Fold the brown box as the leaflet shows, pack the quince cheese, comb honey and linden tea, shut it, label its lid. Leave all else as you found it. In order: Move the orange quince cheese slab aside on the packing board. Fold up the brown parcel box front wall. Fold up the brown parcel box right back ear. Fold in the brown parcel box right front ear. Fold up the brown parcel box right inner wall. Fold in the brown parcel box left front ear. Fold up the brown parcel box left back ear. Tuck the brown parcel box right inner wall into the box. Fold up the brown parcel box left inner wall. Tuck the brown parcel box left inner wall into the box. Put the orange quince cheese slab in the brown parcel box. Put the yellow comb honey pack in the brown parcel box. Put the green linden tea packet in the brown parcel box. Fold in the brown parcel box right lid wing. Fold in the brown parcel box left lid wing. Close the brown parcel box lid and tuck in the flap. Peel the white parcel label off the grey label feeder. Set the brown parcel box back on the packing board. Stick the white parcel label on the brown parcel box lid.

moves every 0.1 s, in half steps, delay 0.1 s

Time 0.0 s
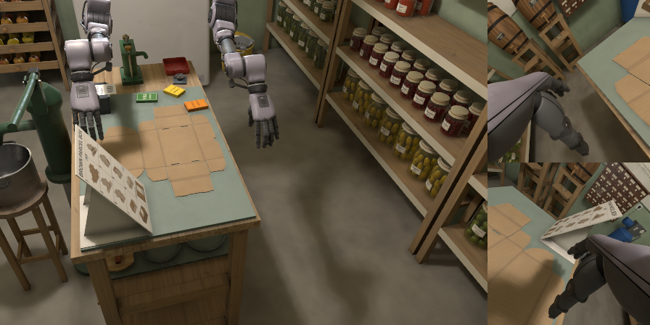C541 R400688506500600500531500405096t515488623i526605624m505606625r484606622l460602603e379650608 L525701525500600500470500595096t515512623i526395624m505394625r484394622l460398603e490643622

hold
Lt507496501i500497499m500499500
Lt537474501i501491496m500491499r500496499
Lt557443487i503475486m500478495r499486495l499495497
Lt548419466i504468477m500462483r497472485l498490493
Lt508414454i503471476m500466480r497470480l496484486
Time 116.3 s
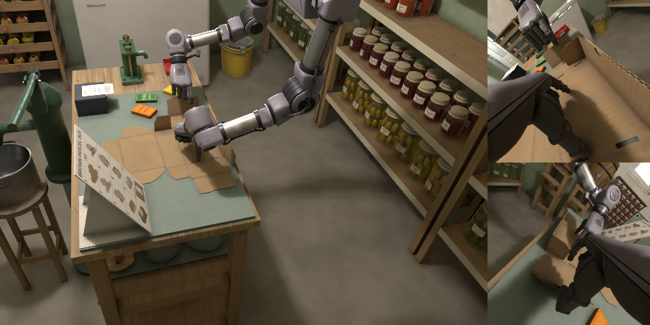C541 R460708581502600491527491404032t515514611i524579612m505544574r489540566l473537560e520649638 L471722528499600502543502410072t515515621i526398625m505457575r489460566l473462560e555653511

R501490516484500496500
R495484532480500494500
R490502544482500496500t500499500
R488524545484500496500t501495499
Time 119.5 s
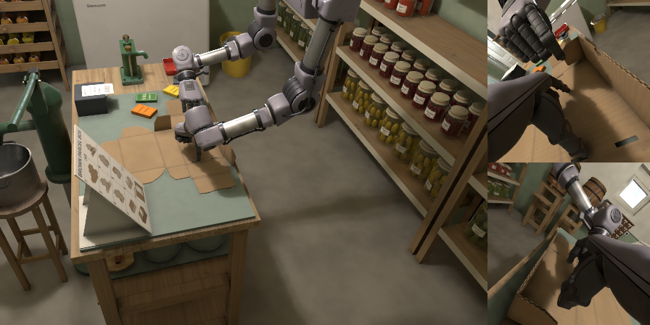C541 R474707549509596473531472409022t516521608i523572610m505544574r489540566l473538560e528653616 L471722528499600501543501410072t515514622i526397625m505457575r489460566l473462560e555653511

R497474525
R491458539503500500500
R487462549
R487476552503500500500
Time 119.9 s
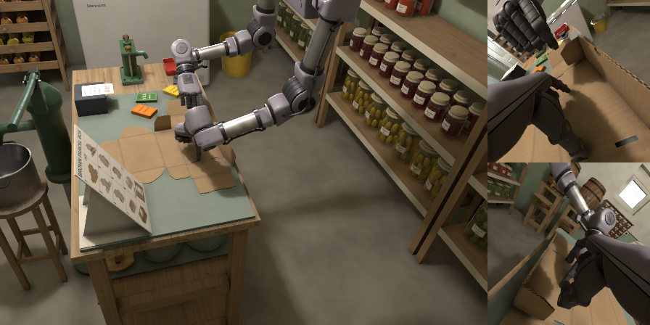C541 R472701554508596474531473409021t516521608i523572610m505544574r489540566l473538560e528653620 L471722528499600501543501410072t515514622i526397625m505457575r489460566l473462560e555653511

R485482554504500501500
R484478552504500501500
R484468555
R482460559
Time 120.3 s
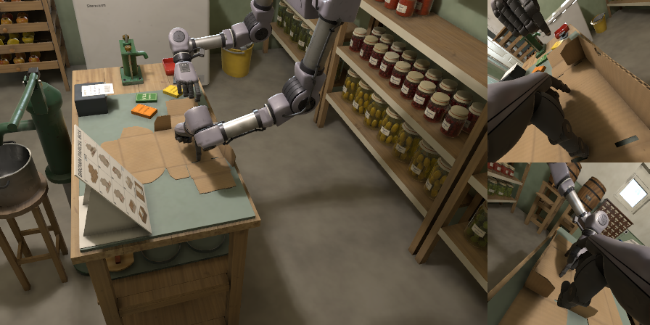C541 R468696565507597476531475408021t516521608i523572610m505544574r489540566l473538560e525652629 L471722528499600501543501410072t515514622i526397625m505457575r489460566l473462560e555653511

R484456561501500499500
R485460554
R494480531
hold
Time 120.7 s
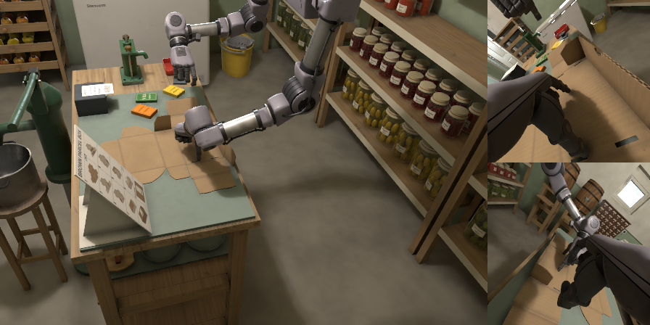C541 R463687577507597477531476408021t516521608i523572610m505544574r489540566l473538560e520648641 L471722528499600501543501410072t515514622i526397625m505457575r489460566l473462560e555653511

hold
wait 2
R504500501
R503500500
Lt501494502
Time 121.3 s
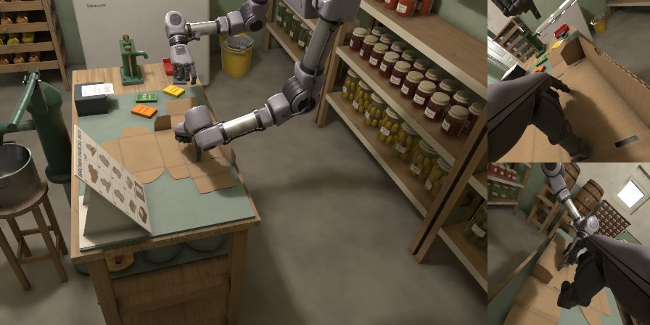C541 R463687577508597477531476408021t516521608i523572610m505544574r489540566l473538560e520648642 L471722528499600501543501410072t515514622i526397625m505457575r489460566l473462560e555653511

hold
R504502501
hold
hold
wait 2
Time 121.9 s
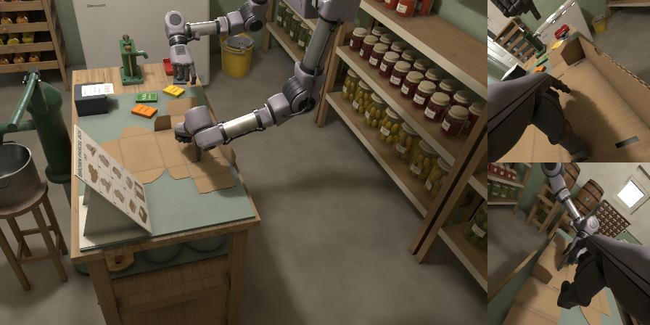C541 R463687577508597477531476408021t516521608i523572610m505544574r489540566l473538560e520648642 L471722528499600502543502410072t515514622i526398625m505457575r489460566l473462560e555653511

Lt501494501
hold
hold
Lt501494501
Lt501493502
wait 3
Lt501493502
Lt501494501
hold
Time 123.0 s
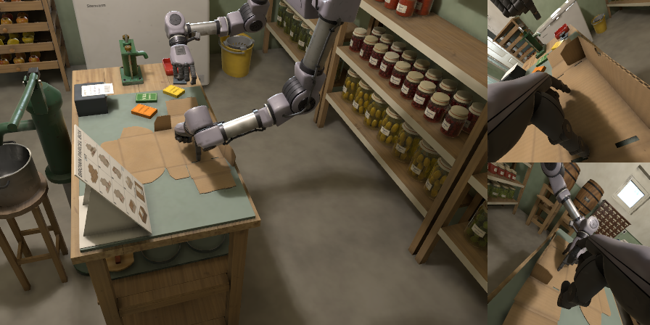C541 R463687577508597477531476408021t516521608i523572610m505544574r489540566l473538560e520648642 L471722528499600501543502410072t515514622i526397625m505457575r489460566l473462560e555653511

hold
Lt501493502
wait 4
Lt501493501
hold
hold
Lt501493502
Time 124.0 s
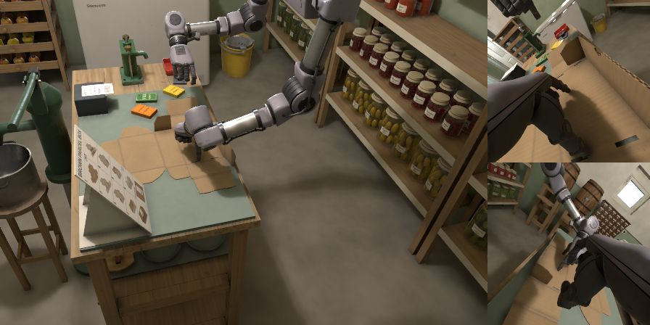C541 R463687577508597477531476408021t516521608i523572610m505544574r489540566l473538560e520648642 L471722528499600501543501410072t515514622i526397625m505457575r489460566l473462560e555653511

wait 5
Lt500493502
hold
Lt500494501
hold
hold
Lt501493502
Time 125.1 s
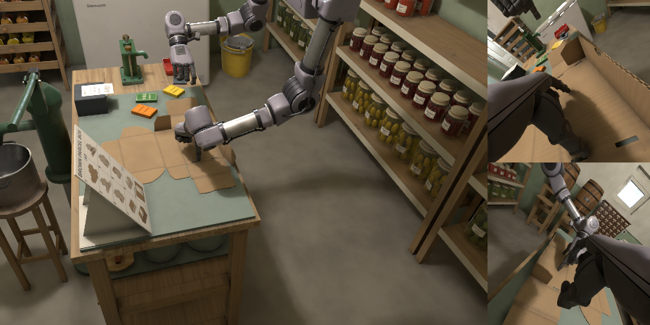C541 R463687577508597477531476408021t516521608i523572610m505544574r489540566l473538560e520648642 L471722528499600501543501410072t515514622i526397625m505457575r489460566l473462560e555653511

hold
hold
hold
hold
Lt501494501
Lt500494501
hold
Lt501493502
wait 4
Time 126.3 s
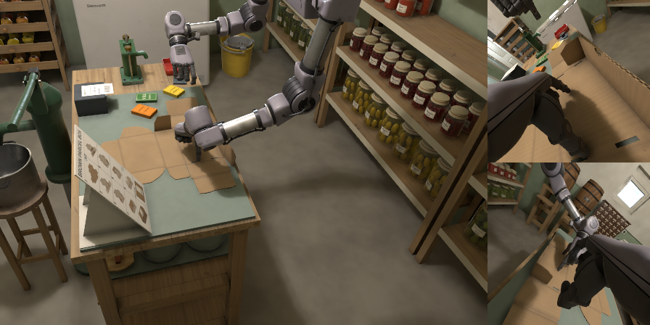C541 R463687577508597477531476408021t516521608i523572610m505544574r489540566l473538560e520648642 L471722528499600501543502410072t515514622i526398625m505457575r489460566l473462560e555653511

Lt500494501
hold
hold
Lt501493502
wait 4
Lt501494501
R504504504t500499500i500501500 Lt500494501
R497524523t500495500i501505500
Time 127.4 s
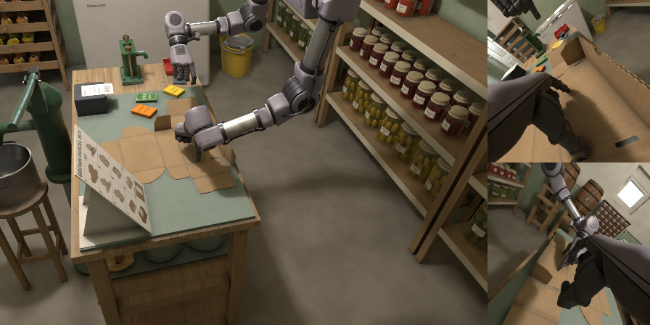C541 R463687577508597477531476408021t516521608i523572610m505544574r489540566l473538560e520648642 L471722528499600501543502410072t515514622i526397625m505457575r489460566l473462560e555653511

R488548545497500500500t500492503i501508503
R482564559496500499500
R481568561
R482570554499500499500
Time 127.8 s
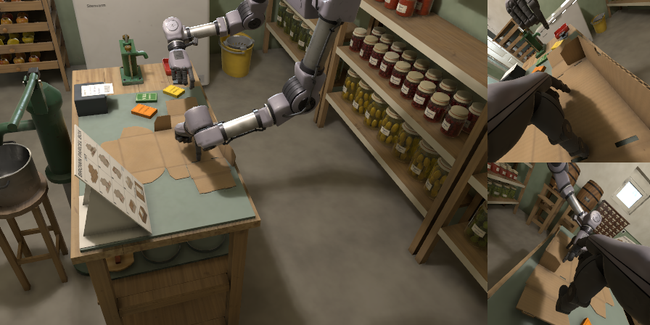C541 R460697585508596475531473409033t515514611i524579613m505544574r489540566l473538560e518646645 L471722528499600501543501410072t515514622i526397625m505457575r489460566l473462560e555653511

R487570544
R494572528500500500500
R500574514
R509568492
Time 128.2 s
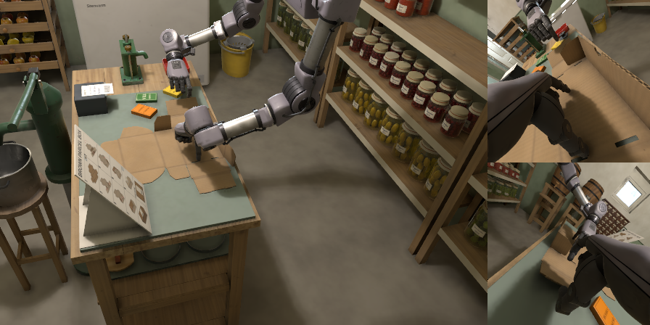C541 R457712593509596474531472409033t515513611i524580613m505544574r489540566l473538560e513646643 L471722528499600501543501410072t515514622i526397625m505457575r489460566l473462560e555653511

R514554472
R517526466
R514492472
R513464479
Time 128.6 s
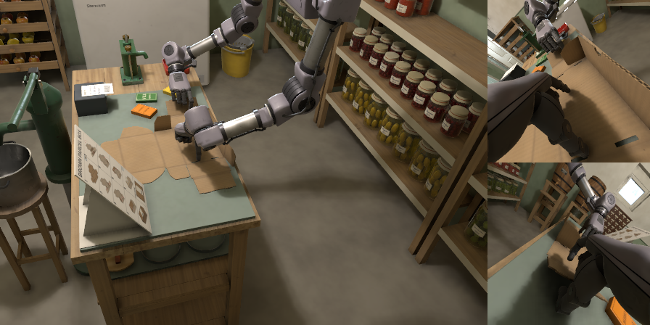C541 R459721588509596474531472409033t515513611i524580613m505544574r489540566l473538560e512648637 L471722528499600501543501410072t515514622i526397625m505457575r489460566l473462560e555653511

R513446482
R514430475
R520418461
R522428451
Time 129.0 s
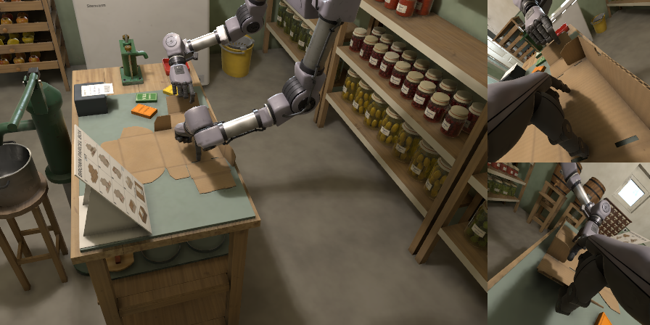C541 R461708582508596475531473409034t515513611i524580613m505544574r489540566l473538560e517648639 L471722528499600501543501410072t515514622i526397625m505457575r489460566l473462560e555653511

R523446449
R522460451t500501499
R522462454t500501500i500499499
R523472452t500503500i500498500
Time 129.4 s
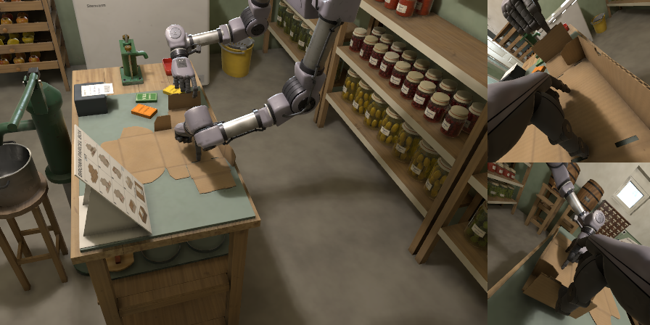C541 R465697571508596474531473409034t516513611i524580613m505544574r489540566l473538560e521650636 L471722528499600501543501410072t515514622i526397625m505457575r489460566l473462560e555653511

R522486451t500506499i500495499m500500498r500500499l500500499
R523492447t500506499r500500498l500500498 Lt501494502
R523494447m500500497r500500497
R526508444l500500498
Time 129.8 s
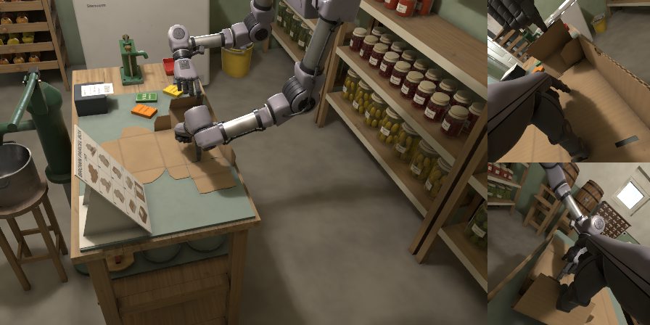C541 R469693561508596474531473409027t515517611i523575612m505544572r489540565l473538558e524652628 L471722528499600501543502410072t515514622i526398625m505457575r489460566l473462560e555653511

R529524438t500502499i500499499
R525540448
R516548470t501505497i500496497 Lt501493501
R509554489t501507498i500494497m500500499
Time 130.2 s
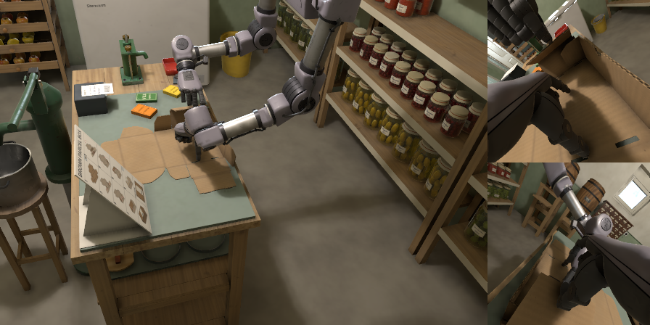C541 R473698549509596474531473409024t515519609i523574610m505544571r489540563l473538557e529653618 L471722528499600501543502410072t515514622i526398625m505457575r489460566l473462560e555653511

R506554500i500494497r500501499
R504538504t499498501i500501501m500500504r500500503l500500503 Lt501493502
R504518504t499496501m500500504
R500488517t499495501
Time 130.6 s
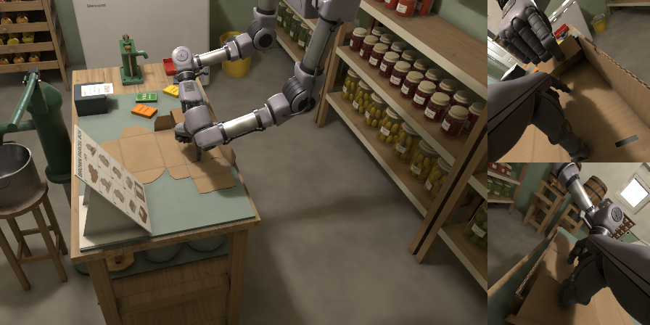C541 R474707548509596474531473409017t516524608i523570609m505543573r489540564l473538558e528653615 L471722528499600501543502410072t515514622i526397625m505457575r489460566l473462560e555653511

R494466537t499495501
R487460549t500496500
R485468554501500501500
R484476555504500501500 Lt501493501
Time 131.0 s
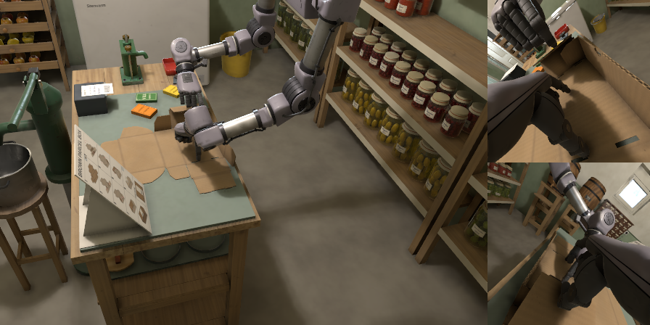C541 R471701555508596475531473409023t515519608i523571609m505544574r489540566l473538560e527653621 L471722528499600501543502410072t515514622i526398625m505457575r489460566l473462560e555653511

R485480554 Lt501494501
R484472555503500500500
R484462558t500501500 Lt501493502
R482456559t500502500
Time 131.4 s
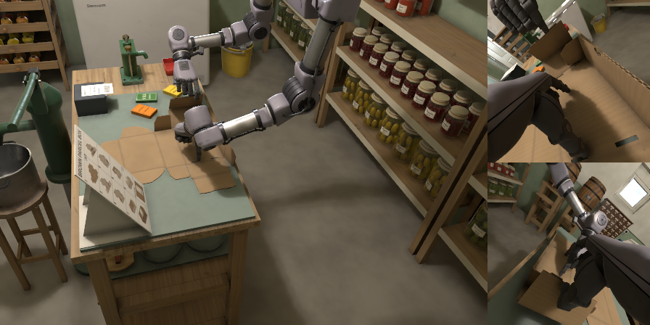C541 R467695567507597477531476408024t515519608i523571609m505544574r489540566l473538560e524651631 L471722528499600501543501410072t515514622i526397625m505457575r489460566l473462560e555653511

R482456559
R491472539
R500490517t500501500
hold
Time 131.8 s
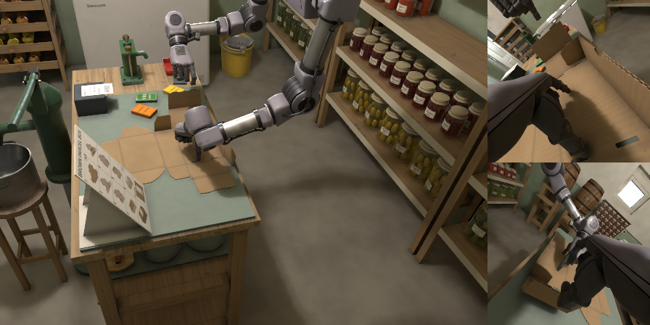C541 R463687576507597477531476408022t515520608i523571609m505544574r489540566l473538560e520648641 L471722528499600502543502410072t515514622i526398625m505457575r489460566l473462560e555653511

Lt500493501
Lt500494501
hold
Lt501493502
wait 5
Lt500493501
Lt500494501
hold
Lt501493502
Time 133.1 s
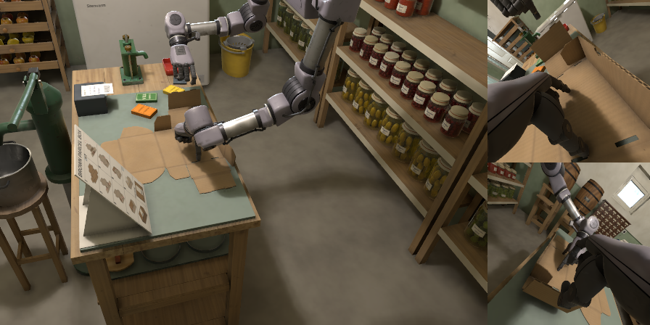C541 R463687576507597477531476408021t515521608i523571609m505544574r489540566l473538560e520648642 L471722528499600501543501410072t515514622i526397625m505457575r489460566l473462560e555653511

hold
hold
hold
hold
hold
Lt500494501
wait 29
R504490499t500496500i500504500 L514520500
R506480494t500493502i501507502 L513498499t501494502
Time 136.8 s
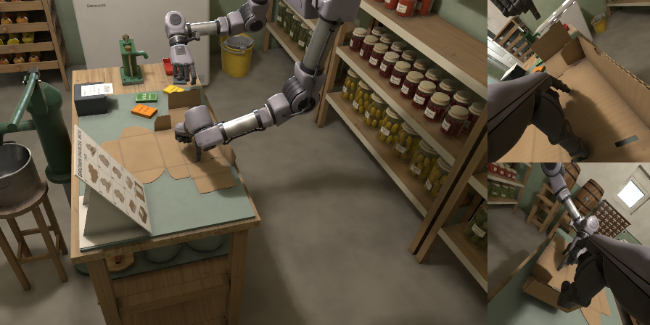C541 R463687576507597477531476408021t515521608i523571609m505544574r489540566l473538560e520648642 L471722528499600501543501410072t515514622i526397625m505457575r489460566l473462560e555653511

R507476493t500491505i501510506 L514458500t501495501
R506478489t500489511i501509510 L516422496t501498501
R504480482503500500500t500489513i501510513 L529418481496502501500t500503500i501494499
R507484470507500501500t500490510i501510509 L550438460494502503500i501488498
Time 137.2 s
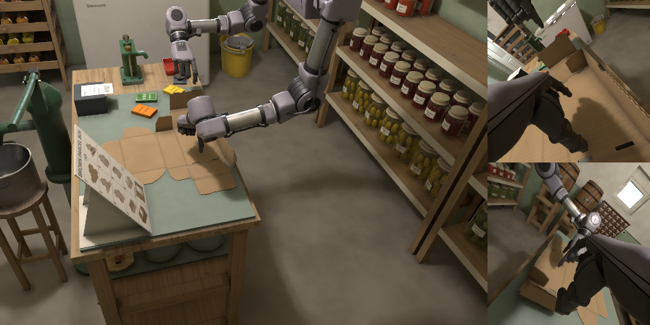C541 R464682575507597477531476408040t515509617i524584619m505544574r489540566l473538560e519648642 L474711527499600500543500410061t516509623i525409628m505457575r489460566l473462559e558653512

R518490452511502503500t500490504i501509504 L573458440494502503500i501489497
R523494435516504504500t500490501i501510501 L584470432493502504500t500501500i501494498
R525496428517504506500t500490500i501510500 L587474429493502504500
R523498430517504506500t500491499i501508499 L587476429493504504500
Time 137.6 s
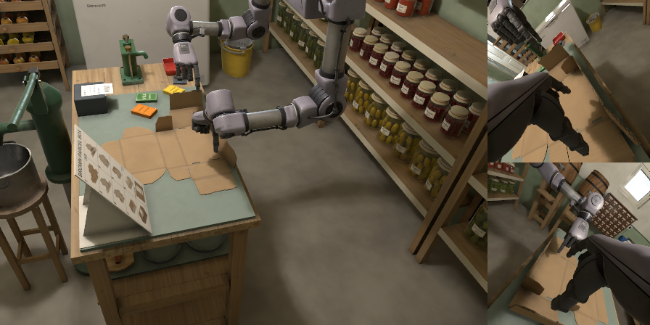C541 R468680564504599487530486406061t515495624i525599626m505544574r489540566l473538560e521651632 L489702515496600495542497409069t515512623i525399626m505457575r489460566l473462559e573653505

R521502432517504506500 L584478429493504504500
R519508437516504504500t500497499 L584478429493502504500
R515520449511502503500 L584478429493502504500
R512534461507502501500 L580478433493502504500
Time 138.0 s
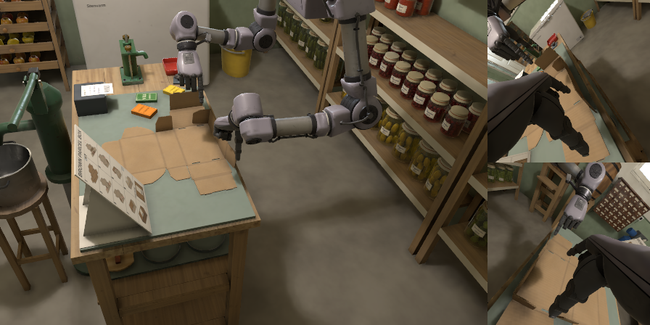C541 R472681551500600498528498404069t515488623i526602626m505544574r489540566l473538560e528654613 L507697500492599490540494409070t515512623i526398626m505457575r489460566l473462559e593647487

R507548473 L549486461
R503556483
R499564490
R500572489 L499502501
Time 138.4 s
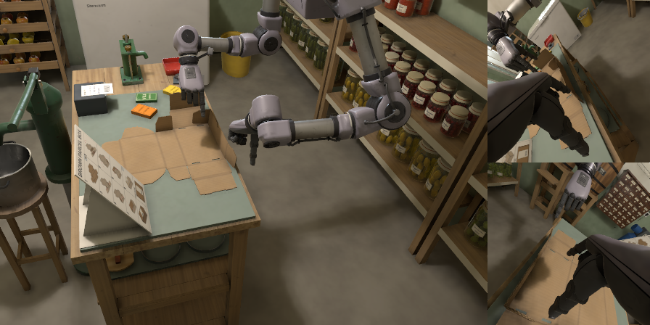C541 R474691546500600500527500404070t515488623i526602626m505544574r489540566l473538560e532653605 L516694493491599487540492409070t515512623i526398626m505457575r489460566l473462559e605637472

R503588492
R503598497
R501588504
R500572503
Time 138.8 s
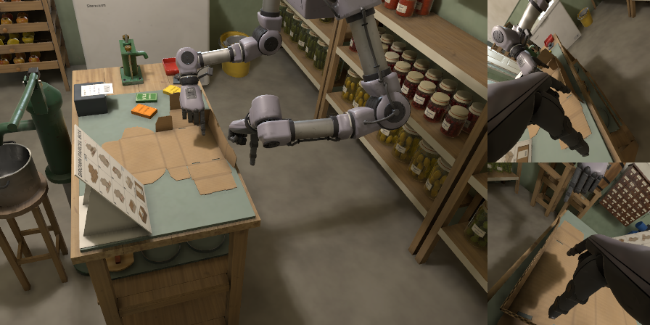C541 R474710544500600500527500404070t515487623i526602626m505544574r489540566l473538560e532653605 L516694493491599487540492409070t515512623i526398626m505457575r489460566l473462559e605637472

R500562500
R500556500
R500534500
Ri500503499
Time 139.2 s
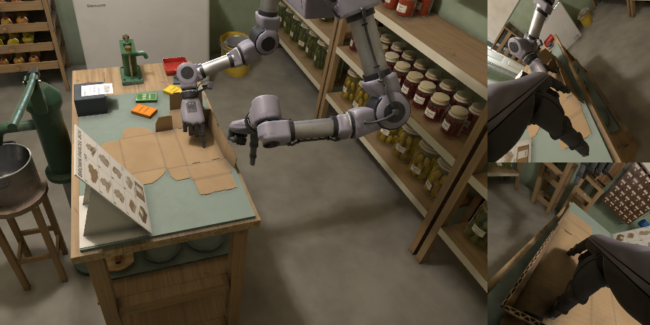C541 R474722544500600499527499404071t515487623i526602625m505544574r489540566l473538560e530653605 L516694493491599487540492409070t515512623i526398626m505457575r489460566l473462559e605637472

R501514501
Ri500504499
Rt499502501
hold
Ri500503499
R503516500
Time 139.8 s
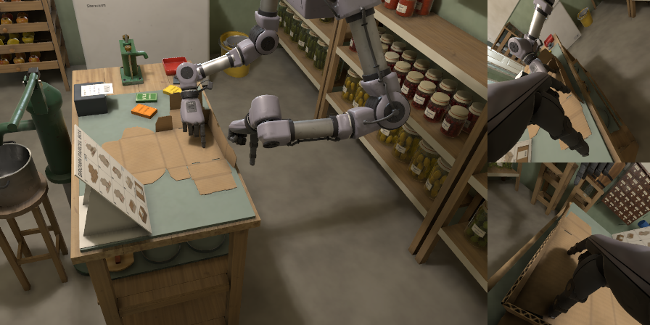C541 R474722544500600499527499404071t516488623i526604625m505544574r489540566l473538560e529653605 L516695493491599487540492409070t515512623i526398626m505457575r489460566l473462559e605637473

R503520500i500503499
R503524500
R504526501
hold
Ri500504499
R507526501
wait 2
L498520518499502501500
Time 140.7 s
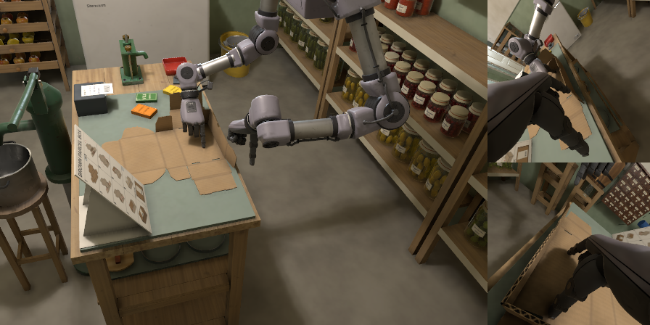C541 R474722544500600499527499404072t516487623i526604625m505544574r489540566l473538560e530653605 L515695493491599487540492409070t515512623i526398626m505457575r489460566l473462559e605637473

Rt498502500i500505498 L493544535500502503500
Rt498503501 L494556534
Rt498503501 L498558513
L501560501
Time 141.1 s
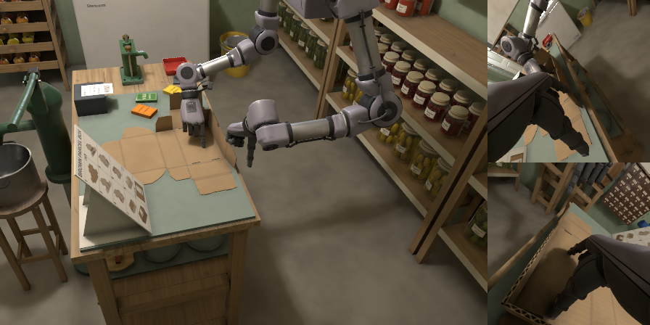C541 R474722544500600499527499404071t515487623i526604625m505544574r489540566l473538560e530653605 L514702498490599488539493408070t515512623i526398626m505457575r489460566l473462559e603642483

Ri501506498 L497558494
L475534477
Rt499503501 L450508463
L424494474501500493500
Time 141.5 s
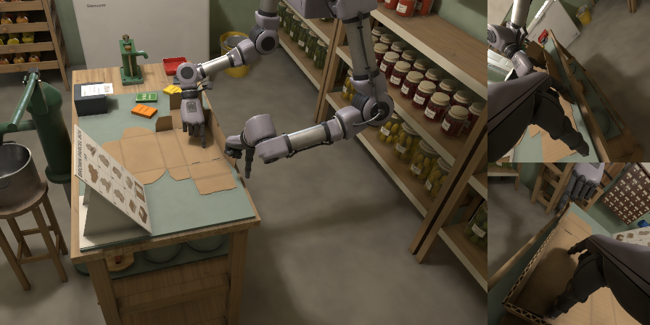C541 R474722544500600499527499404072t515487623i526605625m505544574r489540566l473538560e530653605 L512713497490599488539493408070t515512623i526398626m505457575r489460566l473462559e599645487

L415496502506500486500i500497499
L420502539507500482500i500496499
Rt499504500 L444510563506500483500
L476520576i501495498
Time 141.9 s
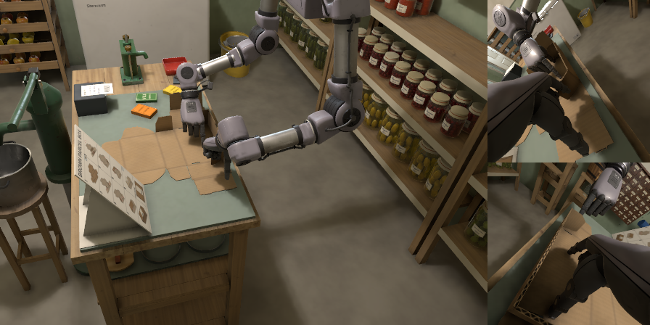C541 R474722544500600499527499404072t515487623i526605624m505544574r489540566l473538560e530653605 L496713497498600491538493408070t515512623i526398625m505457575r489460566l473462559e580651489

L506524569
Rt498505502i500503499 L522520551501500499500
L524512533
L517506512
